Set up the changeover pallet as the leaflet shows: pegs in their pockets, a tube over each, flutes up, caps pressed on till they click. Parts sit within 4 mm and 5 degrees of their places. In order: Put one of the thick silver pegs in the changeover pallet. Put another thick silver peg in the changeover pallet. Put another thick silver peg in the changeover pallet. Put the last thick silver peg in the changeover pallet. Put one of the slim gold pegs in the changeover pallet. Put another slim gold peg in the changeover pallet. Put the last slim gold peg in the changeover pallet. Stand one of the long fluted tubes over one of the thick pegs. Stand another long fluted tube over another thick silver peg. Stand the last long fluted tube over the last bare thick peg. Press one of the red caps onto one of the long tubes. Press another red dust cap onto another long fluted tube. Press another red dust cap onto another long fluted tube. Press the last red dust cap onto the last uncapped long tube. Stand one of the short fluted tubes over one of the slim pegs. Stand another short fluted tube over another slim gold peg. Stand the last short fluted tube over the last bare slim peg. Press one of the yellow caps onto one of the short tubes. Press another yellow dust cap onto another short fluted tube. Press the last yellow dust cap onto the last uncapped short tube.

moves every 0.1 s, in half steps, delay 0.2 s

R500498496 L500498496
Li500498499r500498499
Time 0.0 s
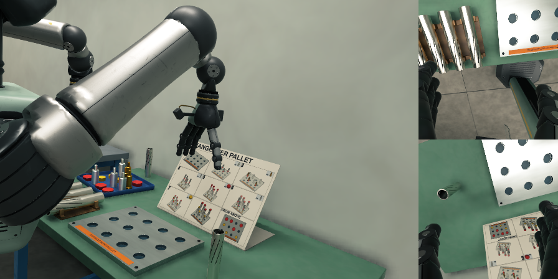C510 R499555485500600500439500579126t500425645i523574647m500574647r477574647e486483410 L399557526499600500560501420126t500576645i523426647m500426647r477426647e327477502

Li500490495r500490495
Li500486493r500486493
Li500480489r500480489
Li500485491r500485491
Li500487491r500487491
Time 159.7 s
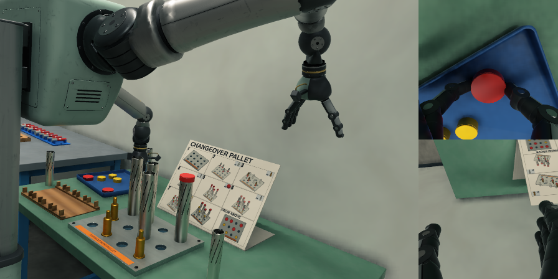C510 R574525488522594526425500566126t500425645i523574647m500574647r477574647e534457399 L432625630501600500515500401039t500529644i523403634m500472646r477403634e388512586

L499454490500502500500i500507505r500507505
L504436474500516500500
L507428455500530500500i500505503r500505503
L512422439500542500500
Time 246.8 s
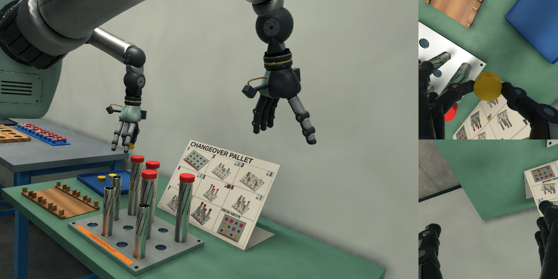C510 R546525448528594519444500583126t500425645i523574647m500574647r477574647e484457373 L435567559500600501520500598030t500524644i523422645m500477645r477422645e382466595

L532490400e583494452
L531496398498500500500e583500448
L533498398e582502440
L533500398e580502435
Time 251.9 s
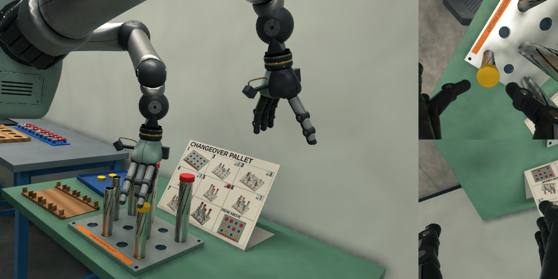C510 R546525448528594519444500583126t500425645i523574647m500574647r477574647e484457373 L464576474498600499517502598049t500534644i523407637m500468646r477407637e435473534

L468452564500484500500i500494495r500493494
L458480587500486502500r500496496
L454496593500488502500
L452500597500486500500
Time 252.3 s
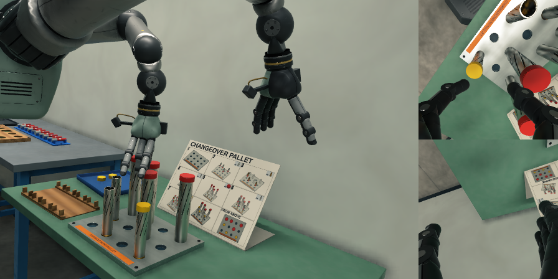C510 R546525448528594519444500583126t500425645i523574647m500574647r477574647e484457373 L458565487498600499507501600051t500535645i523398629m500467647r477400631e429466549

L452500595502486500500r500498498
L454498593502488500500e445492576
L454498593502488500500r500498498e439490574
L454498591500488502500e435498572
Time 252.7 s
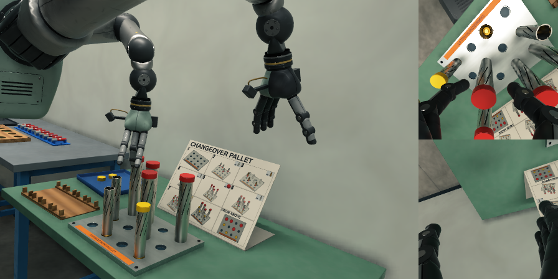C510 R546525448528594519444500583126t500425645i523574647m500574647r477574647e484457373 L449565508499600499497501600051t500535645i523397629m500467647r477403634e418466568

L454500593500488502500r500498498e428500569
L454500595502486500500
L454498597502486500500r500496497
L454498593500488500500
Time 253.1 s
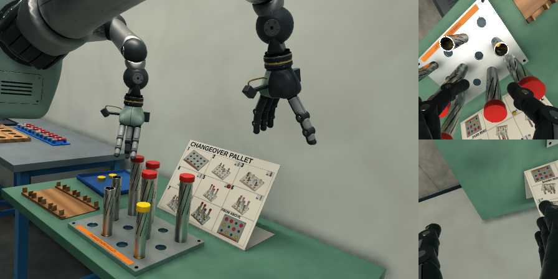C510 R546525448528594519444500583126t500425645i523574647m500574647r477574647e484458373 L439565529499600499487501599051t500535645i523397629m500467647r477405635e401465584

L452502593500488500500r500495496
L452504595502486500500r500496496e411508542
L454510593502486500500r500496497e416508532
L456516591502488500500
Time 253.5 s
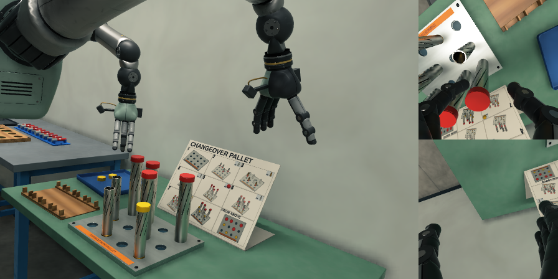C510 R546525448528594519444500583126t500425645i523574647m500574647r477574647e484457373 L429566550499600499477501597051t500535645i523397629m500467647r477400632e380467596

L454524591502488500500
L456530589502486500500
L456536587500486500500
L456542587500488500500e436526508
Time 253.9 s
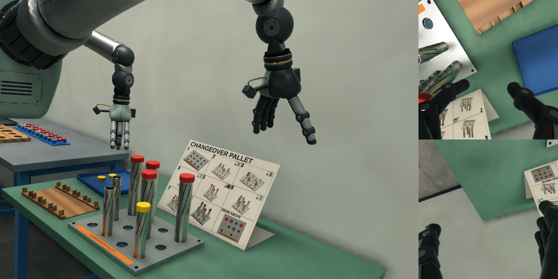C510 R546525448528594519444500583126t500425645i523574647m500574647r477574647e484458373 L420571569500600499467501595051t500535645i523397629m500467647r477398629e361472602

L457546583502488500500
L461546581502486500500
L459548581502486500500
L459548581502488500500
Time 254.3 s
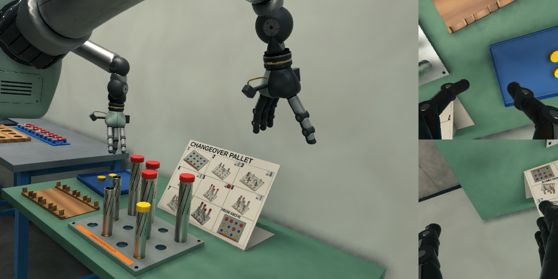C510 R546525448528594519444500583126t500425645i523574647m500574647r477574647e484457373 L412581588499600499458501591051t500535645i523397629m500467647r477397629e348479603

L459546579502488500500
L459548581502488500500
Re502498504 L461548579500488500500e478534497
L459548581500486498500e480538499
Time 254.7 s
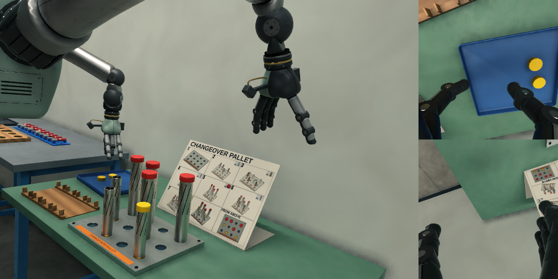C510 R546525449528594519444500583126t500425645i523574647m500574647r477574647e484457373 L403592606499600499450500586051t500535645i523397629m500467647r477397629e340485603

L459546579502486498500
L461546577502488500500
L465552570502488500500
L470554560502490500500
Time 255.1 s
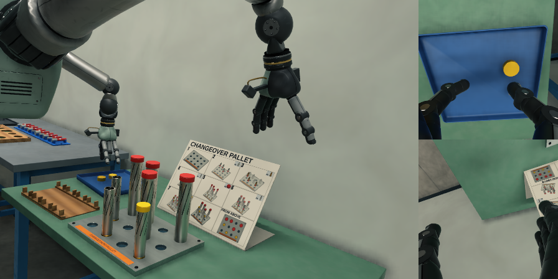C510 R546525449528594519444500583126t500425645i523574647m500574647r477574647e484458373 L395603624500600499441501581051t500535645i523397629m500467647r477397629e337491603

L480546535
L493536512
L498520500
hold
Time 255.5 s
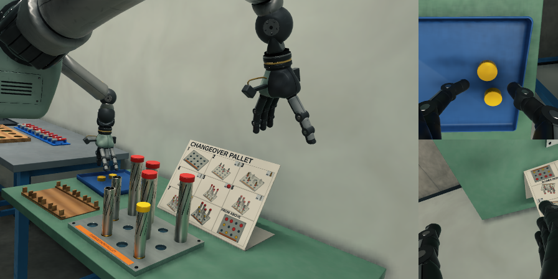C510 R546525449528594519444500583126t500425645i523574647m500574647r477574647e484458373 L391614633500600499438500578051t500535645i523397629m500467647r477397629e341496603

hold
hold
hold
hold
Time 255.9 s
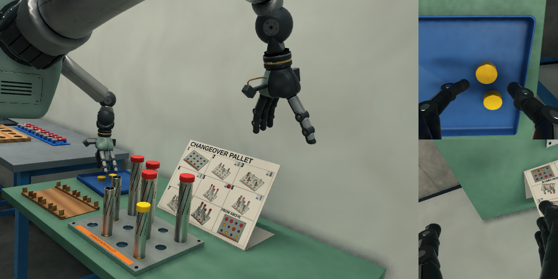C510 R546525448528594519444500583126t500425645i523574647m500574647r477574647e484458373 L391614633500600500438500578051t500535645i523397629m500467647r477397629e341496603

L500512498
L502526496
L502536496500498498500
L500538498
L500532498
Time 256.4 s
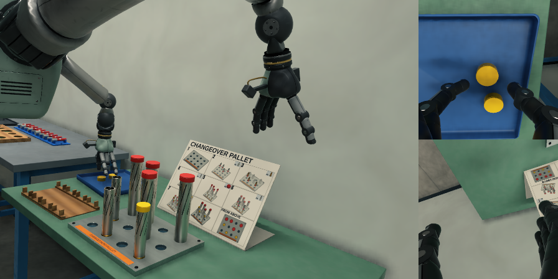C510 R546525449528594519444500583126t500425645i523574647m500574647r477574647e484458373 L391618633500600500438500578051t500535645i523397629m500467647r477397629e344499603

L498524498t500498500m500502500e522508501
L498512498t500494500m500505500e516502501
L500502498t500491500m500509500e506504500
L498500498t500489500m500511500
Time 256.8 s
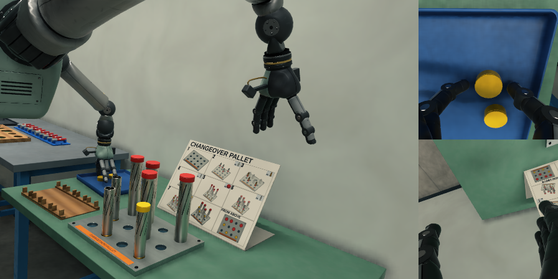C510 R546525449528594519444500583126t500425645i523574647m500574647r477574647e484458373 L391625633500600499437501578049t500535645i523397629m500468647r477397629e347501603

Lt500496499m500505499
Lt500486496i500502502m500519494r500504503
Lt500477491i500505504m500534485r500506505
Lt500470486i500507506m500542477r500506505
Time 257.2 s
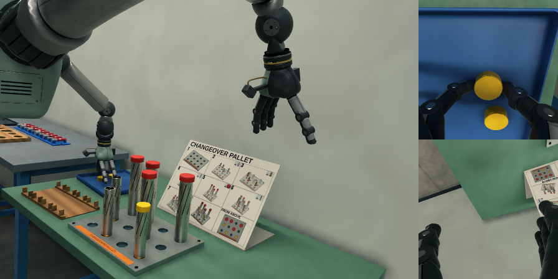C510 R546525448528594519444500583126t500425645i523574647m500574647r477574647e484457373 L391625633501600499437501578035t500527645i523397629m500475647r477398629e347501603

Li500506505r500506505
L498494498t500470487i500506505m500542477r500506505
L500476496i500506505r500507505
L499456490i500506504r500507504
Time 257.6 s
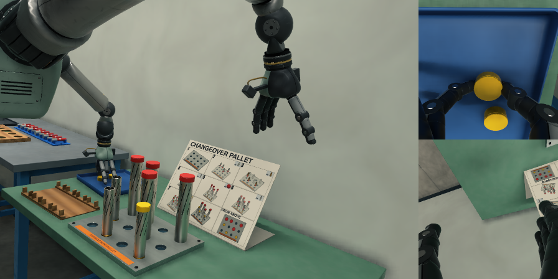C510 R546525449528594519444500583126t500425645i523574647m500574647r477574647e484457373 L391626633501600500437501578030t500524644i523404635m500477646r477405635e347501603

L500440470r500506504
L501430450i500503502r500506504
L506428433t500471488i500505503r500507504
L507430423r500503502
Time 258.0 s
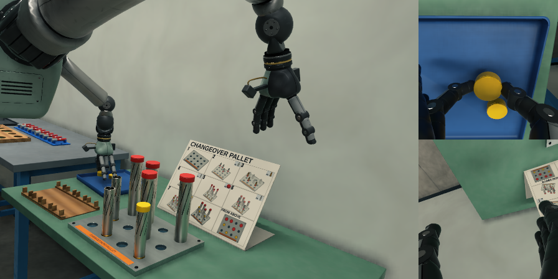C510 R546525449528594519444500583126t500425645i523574647m500574647r477574647e484457373 L392615629501600500437501578030t500524644i523411640m500477646r477412640e338495603

L507430417
L506430415i500502501r500501500
L509430417i500502501r500500499
Re502500504 L509430417e494480498
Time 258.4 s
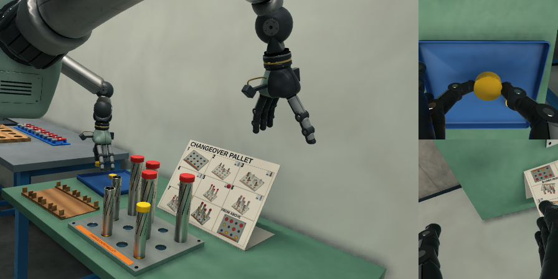C510 R546525448528594519444500583126t500425645i523574647m500574647r477574647e484457373 L393600612501600500437500578030t500524644i523415642m500477646r477416643e329491601

L508434415i500502501r500503501e504480500
L512436415i500502501r500505502e512482503
L520444410e533482508
L530452408e555476512
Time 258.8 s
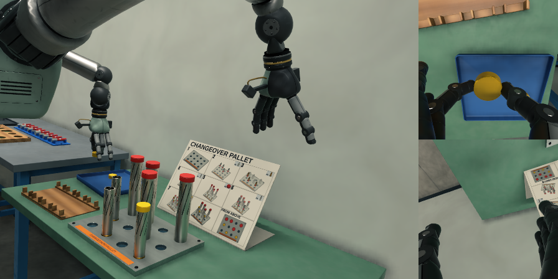C510 R546525448528594519444500583126t500425645i523574647m500574647r477574647e484458373 L395585594501600500437500578030t500524644i523417643m500477646r477418643e328487601

L540462407e575472515
L546472407e595464512
L552482406e611462507
L556490408e622472498
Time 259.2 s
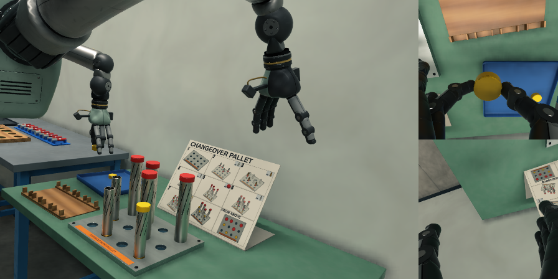C510 R546525449528594519444500583126t500425645i523574647m500574647r477574647e484458373 L402576574500600500437500578030t500524644i523418644m500477646r477422645e343481603

L558496408e626480490
L562498408498500498500e633468473
L560500412e628470462
L560498412500502498500e619482456
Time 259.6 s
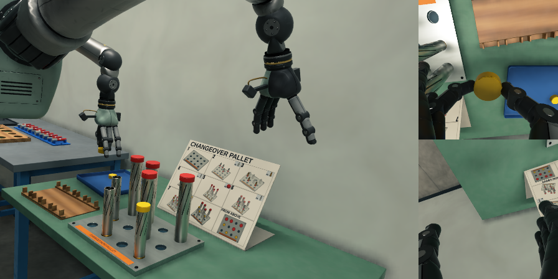C510 R546525448528594519444500583126t500425645i523574647m500574647r477574647e484458373 L415574554499600500437500578030t500524644i523418644m500477646r477422645e372474600

L555498416e605498453
L549498427e587504456
L535500448e560502466
L520500467
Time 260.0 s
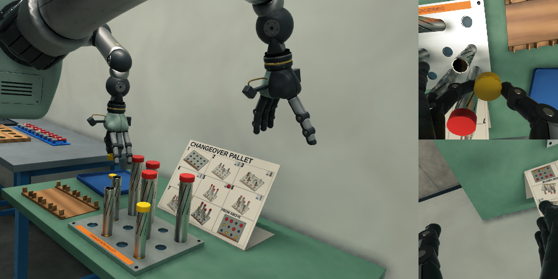C510 R546525448528594519444500583126t500425645i523574647m500574647r477574647e484458373 L428574535500600500438499578030t500524644i523418644m500477646r477422645e396472589

L507498486
L500498496
hold
hold
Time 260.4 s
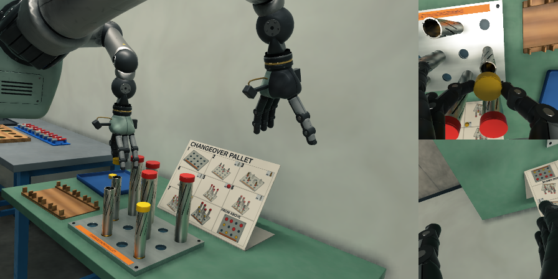C510 R546525448528594519444500583126t500425645i523574647m500574647r477574647e484457373 L433574529500600500438500578030t500524644i523418644m500477646r477422645e401472586

hold
hold
L496500502
hold
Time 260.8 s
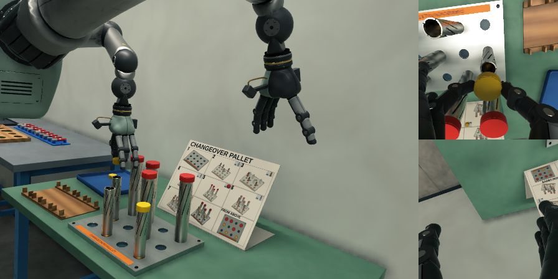C510 R546525448528594519444500583126t500425645i523574647m500574647r477574647e484458373 L433574528500600500438500578030t500524644i523418644m500477646r477422645e401472586

hold
hold
L496498500
hold
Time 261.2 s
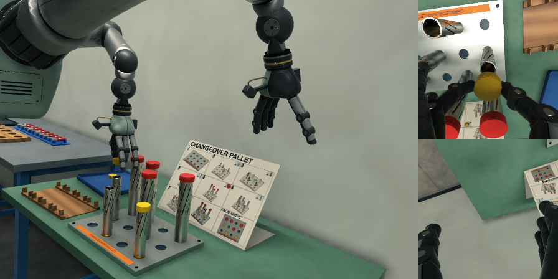C510 R546525448528594519444500583126t500425645i523574647m500574647r477574647e484458373 L432574529500600500438500578030t500524644i523418644m500477646r477422645e401472586

L496508500498500500500
L494524500494500500500
L494536500
L496542500496500498500
L496536500
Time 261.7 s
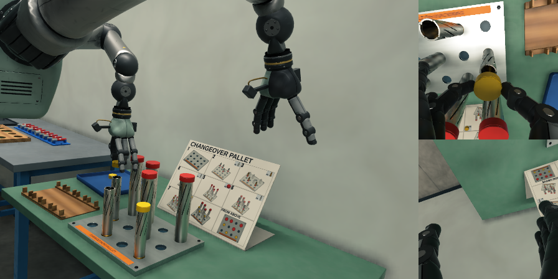C510 R546525448528594519444500583126t500425645i523574647m500574647r477574647e484458373 L432579529499600497438502578030t500524644i523418644m500477646r477422645e400476588

L496526500
L498516500
L498514500
L496512500
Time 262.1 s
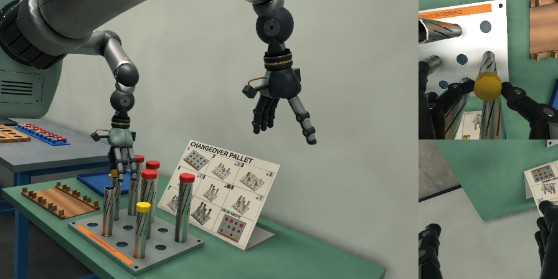C510 R546525448528594519444500583126t500425645i523574647m500574647r477574647e484458373 L432585529500600496438503578030t500524644i523418644m500477646r477422645e400481588

L496512500
L496512500
L496512500
L498510500
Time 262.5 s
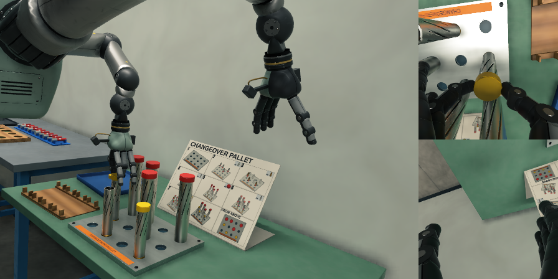C510 R546525448528594519444500583126t500425645i523574647m500574647r477574647e484458373 L432588529500600496438503578030t500524644i523418644m500477646r477422645e401483588

hold
L496502500
L496500500e504496496
L496498500t500472488i500501500m500543476
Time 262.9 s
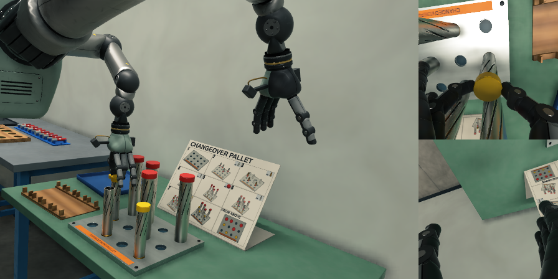C510 R546525448528594519444500583126t500425645i523574647m500574647r477574647e484458373 L432589528500600496438503578030t500524644i523418644m500477646r477422645e401484588

hold
Li500502501
Li500503501
hold
hold
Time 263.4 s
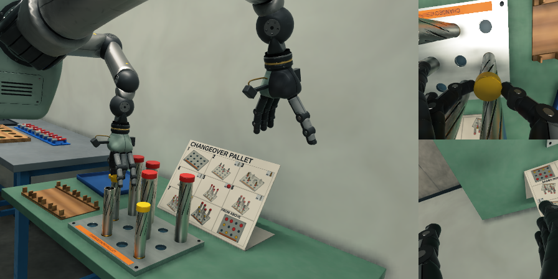C510 R546525448528594519444500583126t500425645i523574647m500574647r477574647e484458373 L432589528500600496438503578030t500524644i523421645m500477646r477422645e401483588

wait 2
Lt500485495m500524491
L498496500t500499500m500501500
Lt500501500m500500501
Lm500500499
Lt500501499m500501499
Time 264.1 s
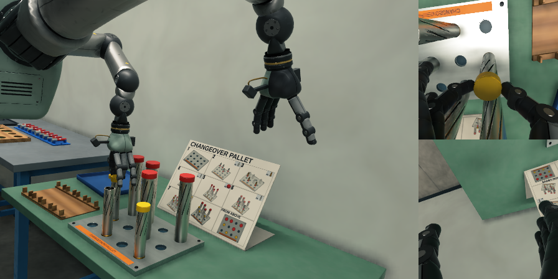C510 R546525448528594519444500583126t500425645i523574647m500574647r477574647e484458373 L432588528500600496438503578034t500526644i523422645m500474647r477422645e401483588

L496496500m500500499
L496478500t500504500i500498499m500496500r500498499
L496456500t500509500i500488494m500492500r500488494
L496436500t500508501i500486492r500483491
L494426506i500486492
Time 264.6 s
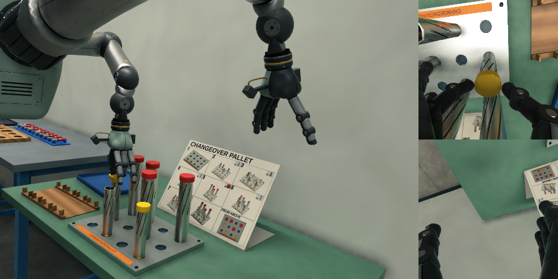C510 R546525448528594519444500583126t500425645i523574647m500574647r477574647e484458373 L432584528500600496438503578042t500530644i523419644m500471646r477419643e400480588

L480438533500502502500i500487491m500499500r500488491e455454519
L464456564502504502500t500501500i500489492r500494495e428464533
L453478585i500493494e407484542
L448494594500504500500r500496497
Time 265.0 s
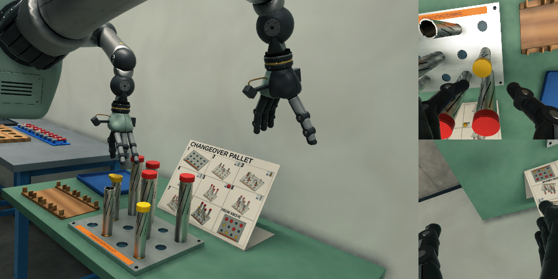C510 R546525448528594520444499583126t500425645i523574647m500574647r477574647e484458373 L428571535500600497439502579051t500535645i523402633m500467646r477403634e390470592

L446498596i500499499
L446498594502504502500r500496496
L446500592502504502500r500497497
L450500589502504500500i500496496e400512511
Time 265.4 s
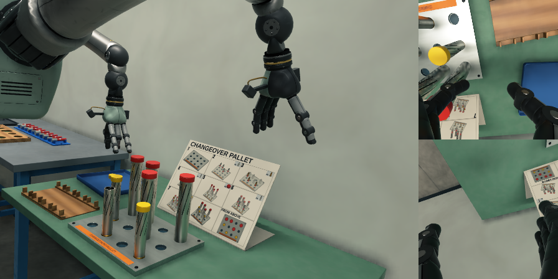C510 R546525449528594519444500583126t500425645i523574647m500574647r477574647e484458373 L417570556500600497441502581051t500535645i523400632m500467646r477400632e365472601

L450502593i500497497e408510502
L454504593502502502500i500497497r500499499e416518502
L456512595502504502500i500498498e434522496
L462520597
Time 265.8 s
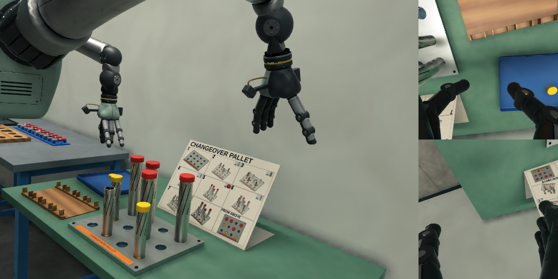C510 R546525448528594519444500583126t500425645i523574647m500574647r477574647e484458373 L407571576500600497443502582051t500535645i523400631m500467646r477398629e343476602

L470528596502504500500i500496496
L476536594504504500500i500496496
L486544591504504502500
L492550589502504502500
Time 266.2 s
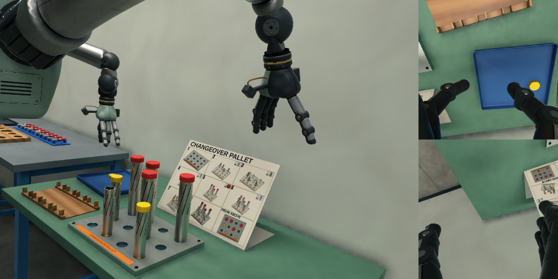C510 R546525449528594519444500583126t500425645i523574647m500574647r477574647e484458373 L401577598500600498446502584051t500535645i523400632m500467646r477398629e333481601

L496554586502504500500
L498556586
L500556584504504500500
L500556584e543530507
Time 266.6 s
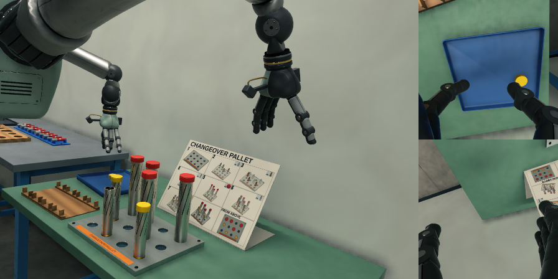C510 R546525449528594519444500583126t500425645i523574647m500574647r477574647e484458373 L400589618499600498448501585051t500535645i523400632m500467646r477398629e337484603

L499556582502504498500e545536507
L499558582502504498500e552538505
L501560576502504500500e562534502
Re502500504 L500560560502504500500e562538500
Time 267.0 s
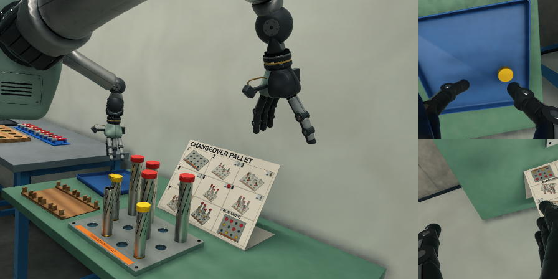C510 R546525449529594519444500583126t500425645i523574647m500574647r477574647e484457373 L400602637500600499450501587051t500535645i523400632m500467646r477398629e347491604

L502546536
L499538512
L496524500
hold
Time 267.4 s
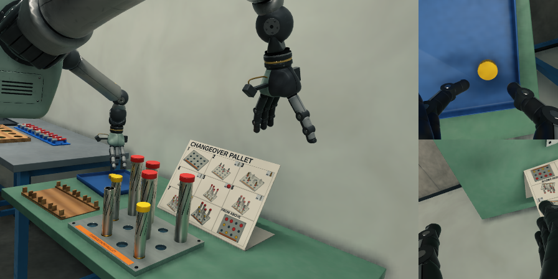C510 R546525449528594519444500583126t500425645i523574647m500574647r477574647e484458373 L400614646499600499452500588051t500535645i523400632m500467646r477398629e357498603

hold
hold
hold
L500498498
L502498496
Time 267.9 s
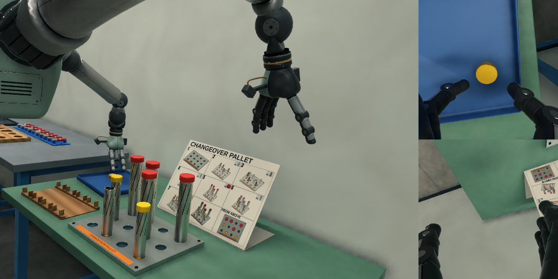C510 R546525449528594519444500583126t500425645i523574647m500574647r477574647e484458373 L400614646500600500452500588051t500535645i523400632m500467646r477398629e357499603

hold
hold
hold
L500510498
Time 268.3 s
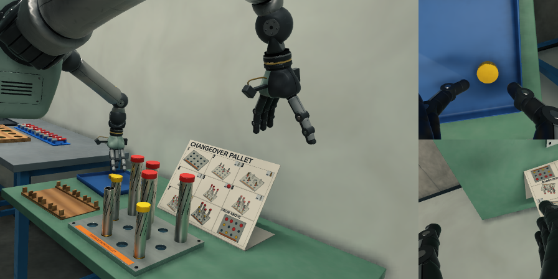C510 R546525449528594519444500583126t500425645i523574647m500574647r477574647e484458373 L401615646500600500452500588051t500535645i523400632m500467646r477398629e357499603

L500526496
L498536496
L496538498
L498532498
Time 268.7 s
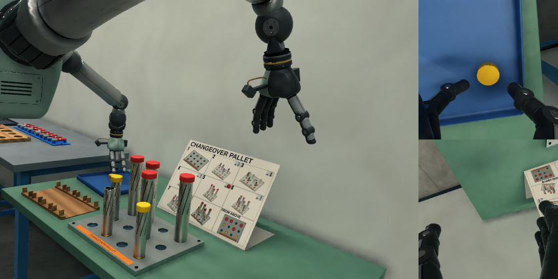C510 R546525449528594519444500583126t500425645i523574647m500574647r477574647e484458373 L401618645500600500452500588051t500535645i523400632m500467646r477398629e359502603

L500522498t500499500i500497497m500501500
L500512498t500495500m500505500
Lt500492500m500508500
L498500498t500489500m500510500
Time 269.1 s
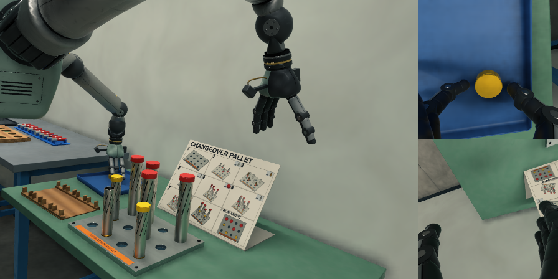C510 R546525449528594519444500583126t500425645i523574647m500574647r477574647e484458373 L401625646500600500452500588050t500535645i523401632m500467646r477398629e362506602

Lt500497500m500501500
Lt500492498i500498498m500512497r500502502
Lt500482494i500501500m500528489r500505504
Lt500471488i500503503m500541479r500506505
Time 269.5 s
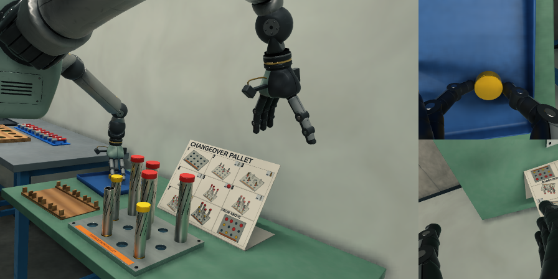C510 R546525449528594519444500583126t500425645i523574647m500574647r477574647e484458373 L401626646500600500452500588036t500527645i523401632m500474646r477398629e362506602

L498498498t500471487i500505504m500540478r500506505
Lt500470487i500504503m500541478r500506505
Li500505503r500507505
Li500504503r500507505
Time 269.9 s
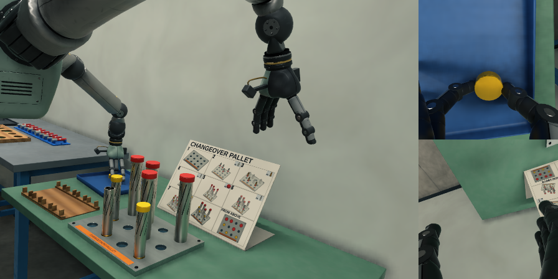C510 R546525449528594519444500583126t500425645i523574647m500574647r477574647e484458373 L401626646500600500452500588030t500525644i523406636m500477645r477404634e362506602

L496498498i500504502r500507504
Li500505503r500507504
Li500503502r500507504
Li500504502r500507504
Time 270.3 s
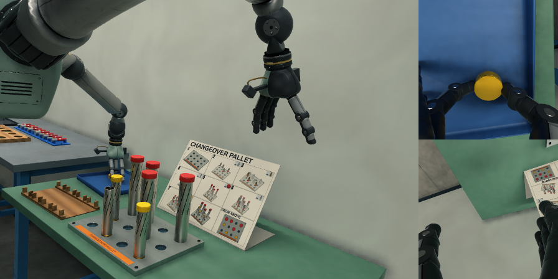C510 R546525449528594519444500583126t500425645i523574647m500574647r477574647e484458373 L400626646500600500452500588030t500525644i523412640m500477645r477412640e361506602

hold
L500486496
L500466494i500503501r500503501
L497450478i500504502
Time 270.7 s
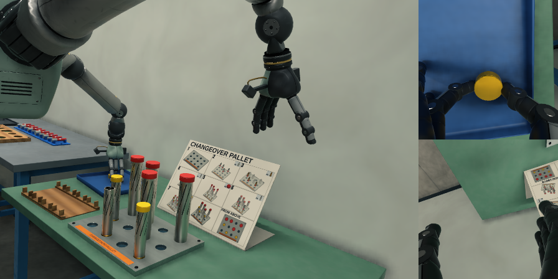C510 R546525449528594519444500583126t500425645i523574647m500574647r477574647e484458373 L400625646500600500452500588030t500525644i523416643m500477645r477419644e361505602

L497440456
L498436434i500504502r500501500
L499438418e450456503
L500440412e454464499
